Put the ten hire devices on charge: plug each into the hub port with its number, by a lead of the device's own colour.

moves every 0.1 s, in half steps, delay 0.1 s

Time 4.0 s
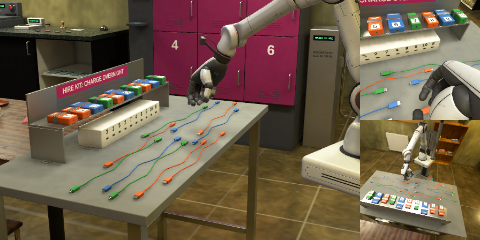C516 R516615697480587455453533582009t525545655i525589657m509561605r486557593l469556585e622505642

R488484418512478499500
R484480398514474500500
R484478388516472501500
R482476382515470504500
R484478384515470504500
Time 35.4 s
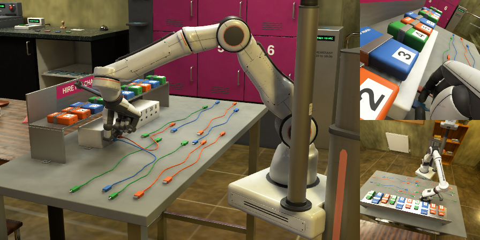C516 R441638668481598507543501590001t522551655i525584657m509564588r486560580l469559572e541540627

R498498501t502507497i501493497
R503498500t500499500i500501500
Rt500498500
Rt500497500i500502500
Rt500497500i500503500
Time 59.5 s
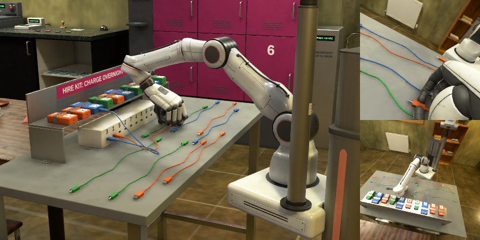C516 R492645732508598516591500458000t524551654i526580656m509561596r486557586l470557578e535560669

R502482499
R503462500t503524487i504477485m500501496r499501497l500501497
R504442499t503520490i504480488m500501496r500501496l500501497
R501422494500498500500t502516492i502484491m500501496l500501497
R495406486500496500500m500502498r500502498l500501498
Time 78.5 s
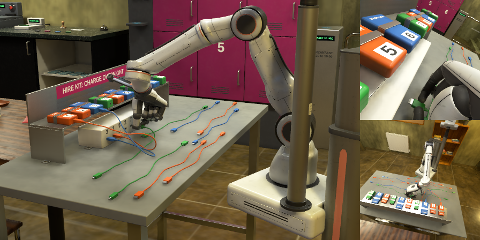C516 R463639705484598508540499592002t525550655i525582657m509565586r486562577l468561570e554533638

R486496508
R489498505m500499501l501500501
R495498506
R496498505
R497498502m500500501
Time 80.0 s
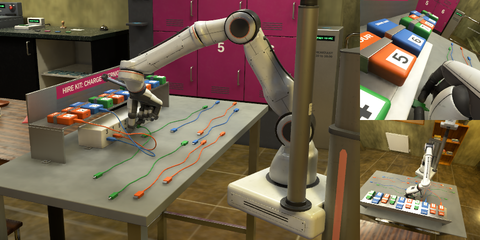C516 R459638707485598509543498590002t524550655i526582657m509564589r486561579l469560572e550535639

hold
hold
R497498502500504503500
R492498503501510504500
R491498504503512505500
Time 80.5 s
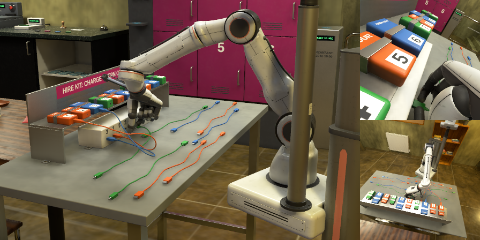C516 R459639707484598509545499590001t524550655i527582657m509564589r486561579l469560572e549535639

R490498503503510505500
R488498504501508504500
R486498505501508504500
hold
Rt509525487
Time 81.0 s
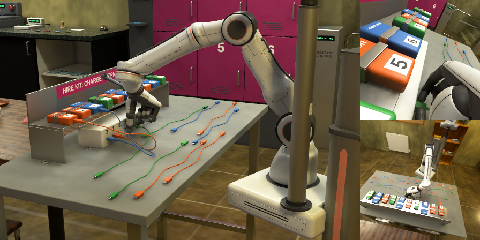C516 R457638707481597513553499585001t521551654i527582658m509564589r486561579l469560572e547537640

R495498503
hold
Rt507519491i503480488
R498498501t503507497i501493496
R503500500t500499500i501500500
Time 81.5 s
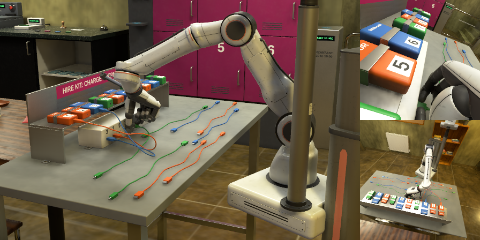C516 R457638708481597513554499584001t521551654i526582658m509564589r486561579l469560572e546537640

R503500500t500498500i500501500
Rt500498500i500502500
Rt501498500i500502500
Rt501496500i500505499m500499503r500499502l500499502
Rt502495500i499504499m500499508l501496504
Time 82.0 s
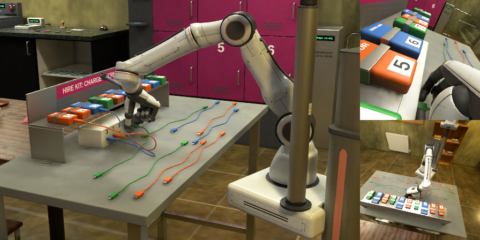C516 R457639708481597513553499585005t521548654i526585658m509564589r486561579l469560572e547537640

Rt502497500m500497510r500497508l500498505
Rt502500501i499500500m500499510r500498505l501498508
R504496499m500500508r500498509l501499507
Rt501501500r500499507l501500504
R503498498m500500503r500499506l501500502
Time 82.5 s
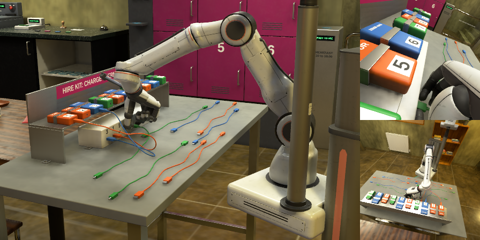C516 R457638708481597513553499584009t524545655i525588657m509562603r486558589l469556581e547537640

Rl500500502
Rr500500502
R504488499t500499500i499501499l500499502
R510474497l501499501
R528458495499494498500
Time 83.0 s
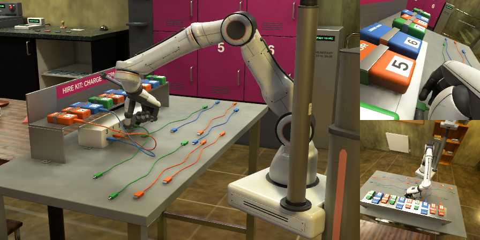C516 R457637707481597513553499584009t524545654i525589656m509561605r486557594l469556584e547537640

R556450489497484495500
R577456492495470493500
R587472502497452495500
R589488508499438498500
R591492511500434500500
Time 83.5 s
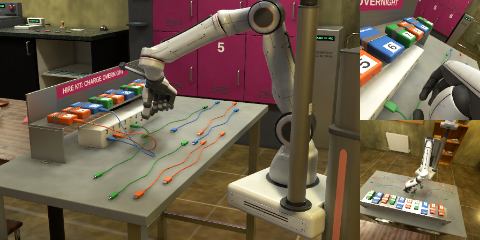C516 R472628706483598506533500594010t524544655i525589656m509561605r486557594l470555584e567527635

R584496511500436500500
R574496511500442500500
R561498510502452499500
R550496508502462499500
R542498507500468500500
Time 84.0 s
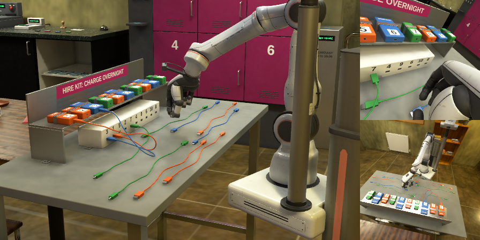C516 R494628708483598495473500596010t524544655i525589656m509561605r486557594l470555584e593523625

R535498507500472500500
R532500507500474500500
R529500506500476500500
R529500506500478500500
R528500505500478500500
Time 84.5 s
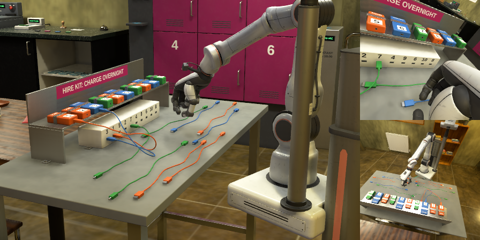C516 R503628709484598490450500586010t524544655i525589656m509561605r486557594l470555584e598524620

R528500505500478500500
R528502505500476500500
R531502505500474500500
R535504507499472498500
R537504508500468500500
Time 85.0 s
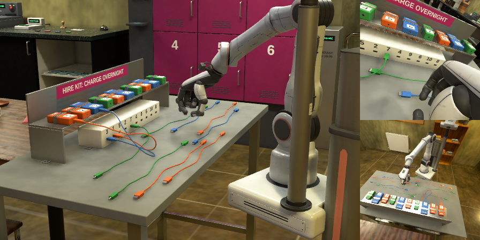C516 R509628710486598487433500575010t524544655i525589656m509561605r486557594l470555584e597524619

R542506507500464500500
R545510508500462500500
R545516508499462498500
R540522508499466498500
R529526506499476498500
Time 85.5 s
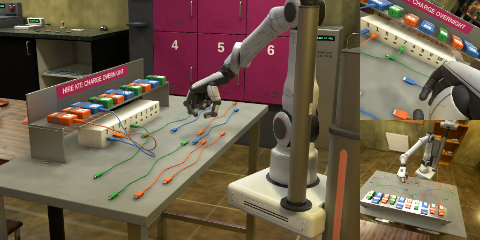C516 R522631712491598484411499546010t524544655i525589656m509561605r486557594l470555584e593523624

R517522503499486498500
R507510500
hold
hold
hold
hold
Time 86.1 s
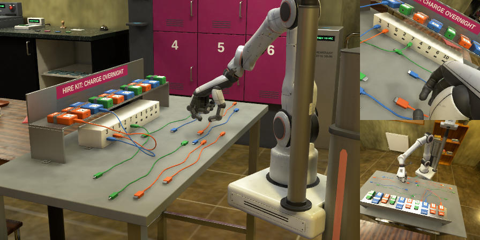C516 R525634713493598482407500538010t524544655i525589656m509561605r486557594l470555584e591523630

R500500500
R497500500
hold
hold
R502500499
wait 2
R495502493
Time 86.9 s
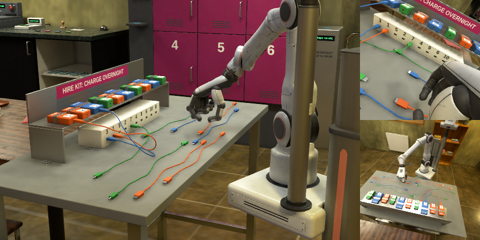C516 R524635713493598482407500538010t524544655i525589656m509561605r486557594l470555584e591523630

R491506487500498500500
R485512476500496500500
R482516471500496500500
R484526474
R490532485501498502500
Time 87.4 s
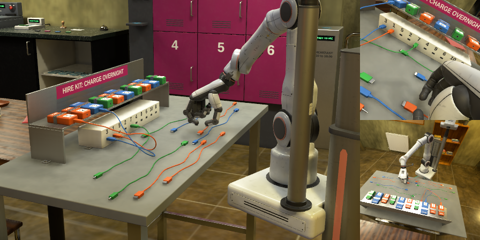C516 R521638707494598482407501536010t524544655i525589656m509561605r486557594l470555584e591523629

R497532492
R500524497
R502512499
hold
hold
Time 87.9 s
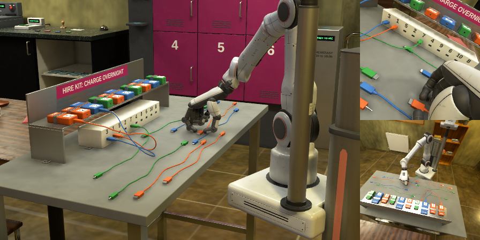C516 R520644706493598482406500535010t524544655i525589656m509561605r486557594l470555584e589523632

Rt500503500i500498500
Rt500505500i500496500
R500498500t500505500
Ri500495500
Rt500502500i500495500
Rt500502500
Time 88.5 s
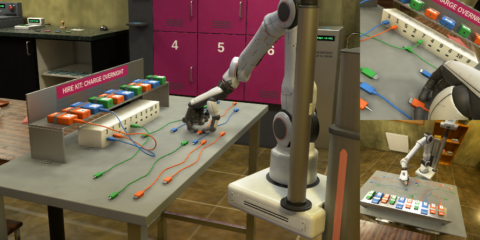C516 R520644706493598482406500535003t524549655i525585657m509561605r486557594l470555584e590523632

Rt501501498i501497498r500500499
Rt501511494i502488493m500500497r500500496l500501497
Rt503520489i504480488m500499495l501501496
Rt503524488i505478487r500500496
Rt503525487i505477487m500500495r500500496l501501496
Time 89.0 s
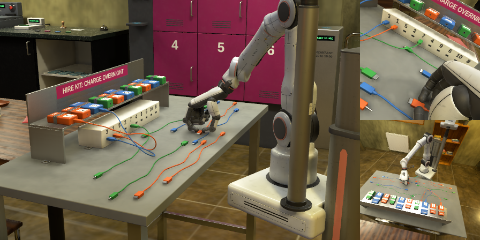C516 R520644706493598482406500535001t525550654i526583656m509561601r486557590l470556581e590523632

Rm500500495r500500496
Rt503525486i505476486r500500496l500501497
Rm500500496r500501496l500501497
Rm500500496r499501496l500501497
hold
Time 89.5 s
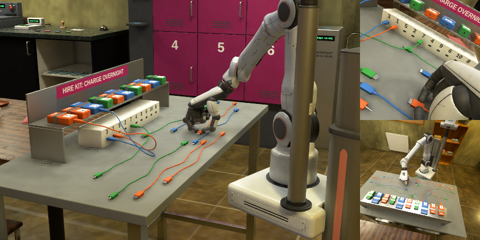C516 R520644706493598482406500535000t525550654i526582656m509561594r486558584l470558576e590523632

R503498500m500501497r499501497l500501497
R503488500
R500472500
R499450498m500502498r500502498l500501499
R496436498500502500500
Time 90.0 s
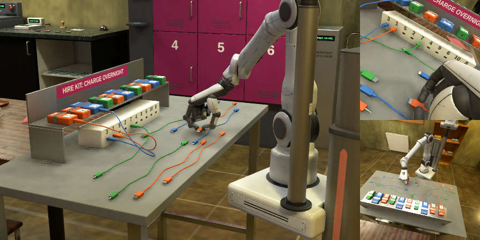C516 R520640706493598482406500535001t525550655i526582656m509562591r486559581l469559573e590523630

R483440493500518500500
R466458487499534498500
R458476483499540498500
R460486485500538500500
R464490487501536502500
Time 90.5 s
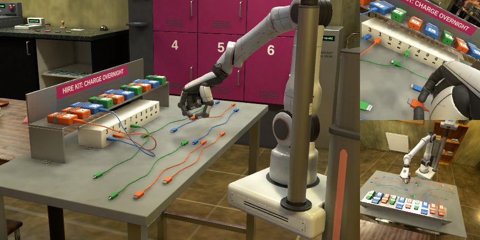C516 R513629704490598484418501557002t525550655i526582657m509564589r486560580l469560572e596524619

R468494486501532502500
R471494486501528502500
R472494488501526502500
R474496491501524502500
R477496492500522500500
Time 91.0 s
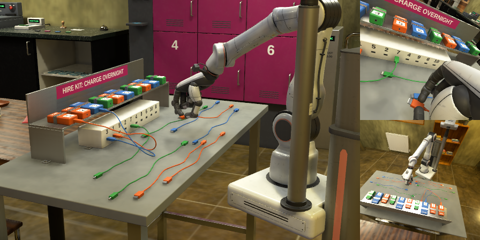C516 R504627701486598488437500577002t525550655i526582657m509564589r486560580l469560572e601524615

R479498491498522501500
R476498490498524501500
R476498490500524500500
R474498491500524500500
R470498489500528500500
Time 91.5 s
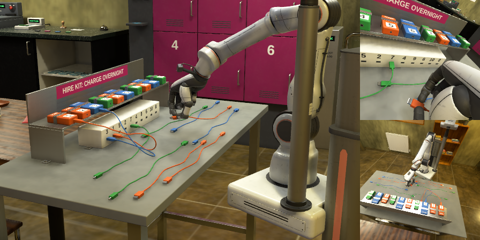C516 R497627699484598491455501589002t525550655i526582657m509564589r486560580l469560572e602524618

R466498487500534500500
R457498484500542500500
R447498484500548500500
R434500480502558499500
R425504477500564500500
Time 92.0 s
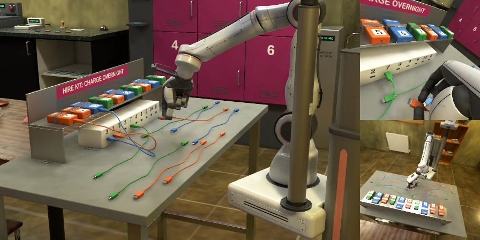C516 R487627695482598497486500599002t525550655i526582657m509564589r486560580l469560572e594523625

R419512479500564500500
R418522485500558500500
R427536498499540498500
R442546512497518500500
R458540517
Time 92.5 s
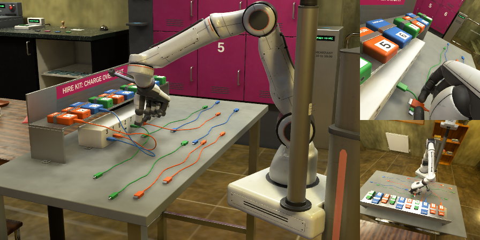C516 R466631692484598508538498592002t525550655i526582657m509564589r486560579l469560572e562529633

R470524514
R484508509
hold
R501498502
hold
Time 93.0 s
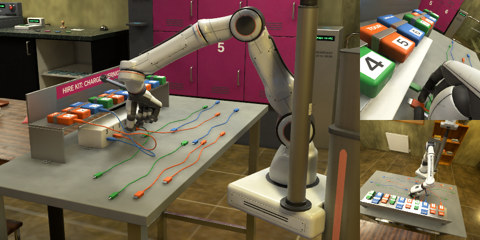C516 R459637695484598507540500592002t525550655i526582657m509564589r486560579l469560572e553533635

hold
R497498502498504497500
R490500507494508492500
R489502508493506493500
R492500506
R495496503501500502500
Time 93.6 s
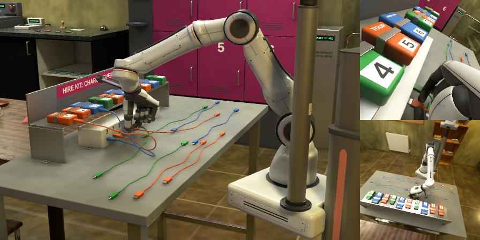C516 R457638696488599505543501590002t525550655i526582657m509564589r486560579l469560572e548536637

R495500503
R494500502502500506500
R496502501503502510500
R497502502504500509500
hold
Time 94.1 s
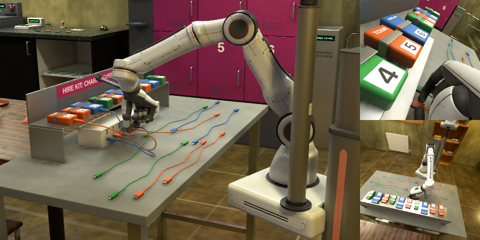C516 R455638696485599506544501590001t524550654i526583657m509564589r486560579l469560572e548536637

R498500501
hold
hold
R498500501504500499500
R496500501510500497500
R496500501509500496500
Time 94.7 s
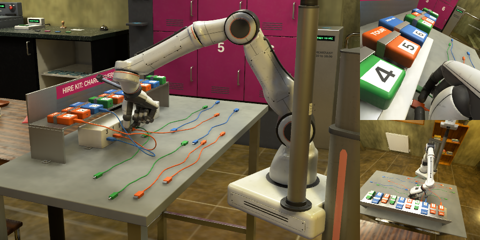C516 R455638697483598509544500590001t523551654i526583657m509564589r486560579l469560572e548535636

R496500501504500499500
R497498502492500506500
R496498505480500509500
R496498505481498508500t506525487i505476484r500501500
hold
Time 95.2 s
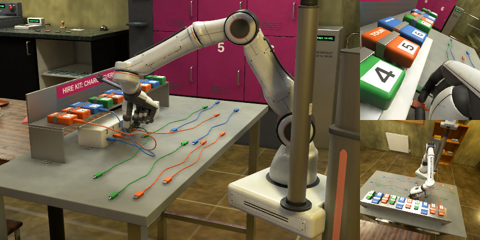C516 R455638697481598507545502589001t522551654i526583657m509564589r486560579l469560572e549535637

R496504501502500499500
R494504499508500497500
R494504499508500497500
hold
hold
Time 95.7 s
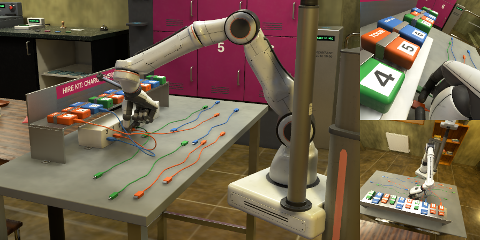C516 R455638697482598508545501589001t522551654i526583657m509564589r486561580l469560572e549535637

R498500501496498501500
R500500503494498502500
R500502503494500502500
R500502503494500502500t508525486
R498502501
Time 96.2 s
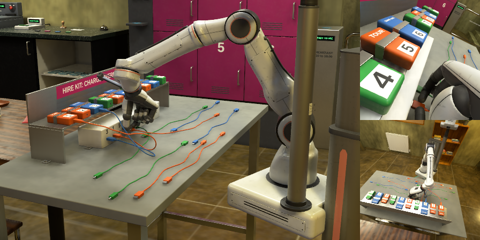C516 R455638697481598506545503589001t522551655i526583657m509564589r486561580l469560572e549535637

R497502502497500502500
R494502502
R494504502501500502500
R493504500506500498500
R493502500508500497500
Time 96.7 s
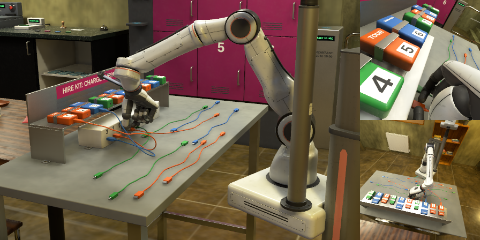C516 R454637697480598505546505589002t526550655i526583657m509564589r486561580l469560572e549535637

hold
hold
R498500504
hold
Rt503520490i504482490
R501500502t501507497i501493497
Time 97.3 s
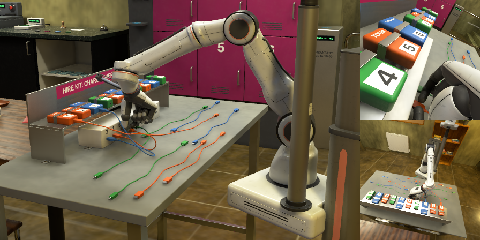C516 R454638697481598508546501589002t526550655i526582656m509564589r486561580l469560572e548536637

R503500500t500499500i499501500
Rt500498500
Rt501497500i499503500
Rt500497500i499504500
R504498499502500499500t500496500i499505500
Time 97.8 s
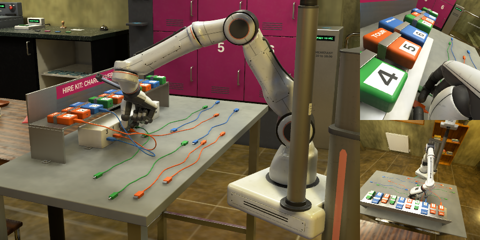C516 R454638697481598508546501589003t526549655i526583656m509564589r486561580l469560572e548536637

R515498494507496495500
R526500489513492491500i499503501
R529500489513492491500i499502501
R525504490510492493500i500500501m500499505r500499502l501498503
R518504494505496497500t499501500i500499500m500499508r500495505l500498505
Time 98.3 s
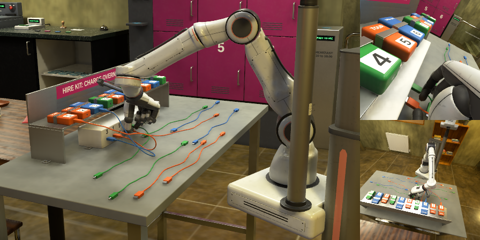C516 R458638695486598515541492591010t525545655i525588657m509564589r486561580l469560572e550534634

R511504495m500499508r500497509l501497508
R505502497502500499500m499500509r500499505l500499505
Rm499499508r500500503
R503498500m500499505r500500503l501500502
Rm500500503l501500502
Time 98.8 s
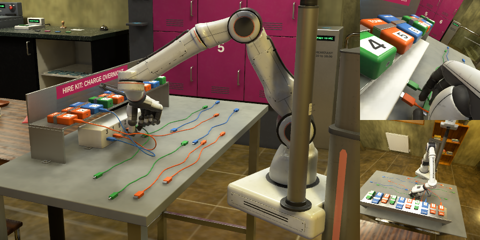C516 R461639694488598517539489591008t525546655i525588657m509562602r486557588l469557580e551534634

Rr500500503l501500502
Rm500501502r500500503l500500502
Rt500505500i501494500r500500503l501499503
Rm500500501
R503500500i501494500
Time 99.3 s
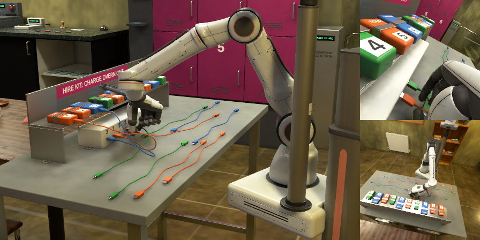C516 R461639695488598517539489591006t525547655i525587657m509562605r486557593l470556583e551534634

Rt500503500i501494500
Rt500503500i501494500
R502498499t500503500i500494500
Rt500504499i500495499
Rt500504499
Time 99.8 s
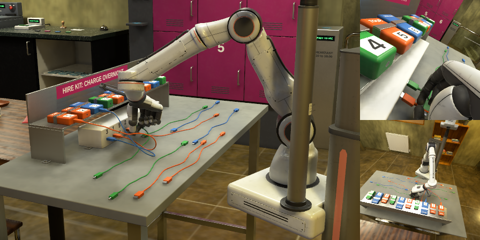C516 R461640695488598517539489591000t525553655i526576657m509562605r486557594l470556585e551534634

Rt500504500
Rt500504500
Rt500501499i500497499
Rt501509494i502489494m500500497r500501497l500500498
R501498502t503517490i504482489m500499495r500500496l500500496
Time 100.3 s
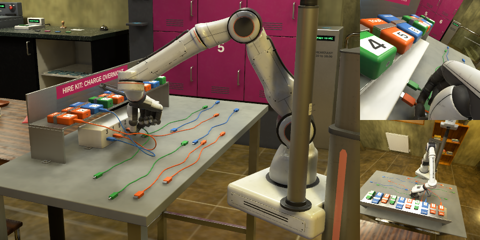C516 R461640695488598517539489591000t524557655i526575657m509561605r486557593l470556584e551534634

R497496502t502514492i503485491r500500496l501500496
R493494505t502516492i503484490m500500495r500500496l501501496
R489492505t503518490i504481488m500500495r500500496l501501496
R486490508t503521488i503479485r500501496
R486490508t504523486i504476483m500500496r500501496l500501497
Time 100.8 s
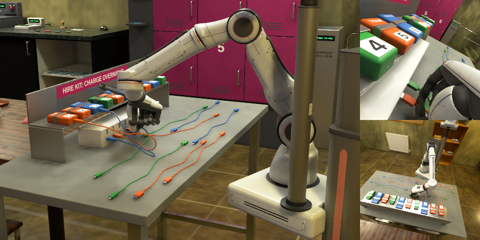C516 R461639695489598517540489591000t524557655i527575658m509561597r486557587l470557578e550534634

R484492509t505525484i505474481m500500496r499501496l500501497
R481492508m500500496r499501496l500501497
R481490508m500501496r499501497l500501497
R486494508r500502498
hold
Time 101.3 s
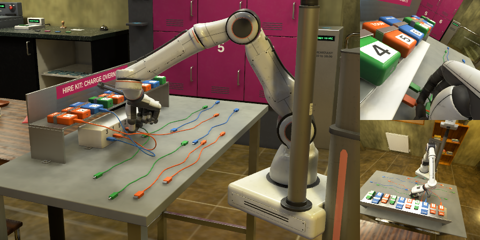C516 R459639696489598517540489591000t523557654i527575658m509561592r486558581l469558574e549535634

Rm500502498r500502499l500501499
hold
R492496506t505523486i505477483m500501501l500500501
R497496502t503511493i502489491m500499507r500498505l500500503
R501496502t502497499i500504498m500498512r500498506l502496507
Rt502492500i499509499m499499513r500498508l501496510
Rt502491501i499510500
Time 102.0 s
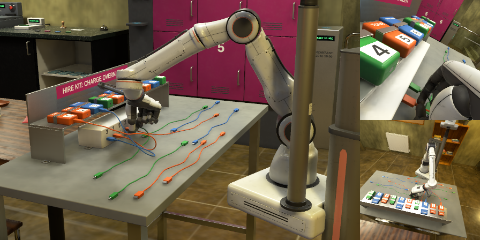C516 R459639696488598517539489591000t523557654i526575656m509562596r486559584l469558576e550534634

Rt500494501i499507501m500499504l500500505
Ri500502501m500500502r500500503
hold
Rt500501500i500499500r500500503
R504496499r500500502
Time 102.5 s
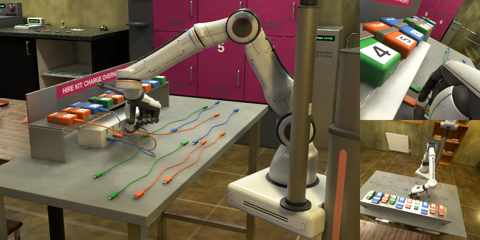C516 R459638696488598517539489591003t524549654i526585657m509562605r486558591l469556584e550534634

Rr500499502
hold
hold
R508484497498500501500t500497500i500503500
R517466496497502502500
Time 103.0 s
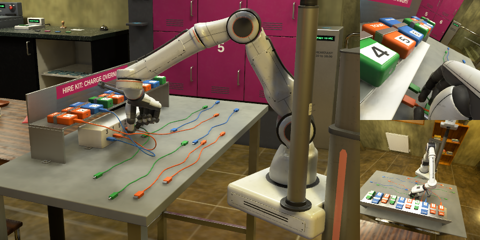C516 R459638696488598517539489591002t525550654i526585657m509562605r486557594l469556584e550534634

R540452501491508504500i499502500
R564452511487518506500
R584464539489536505500
R594482563492552503500
R594492580496560501500
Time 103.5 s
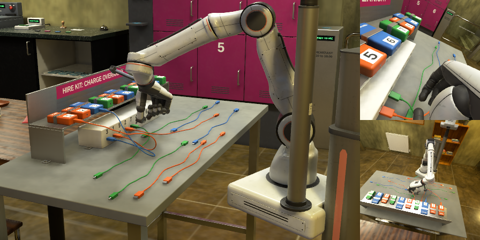C516 R472628698486598512553497585007t524547654i525587657m509562605r486557594l470556584e561529634

R592496584498564501500
R590498586500564500500
R591500587500564497500
R591498590500564497500
R588500589500564497500
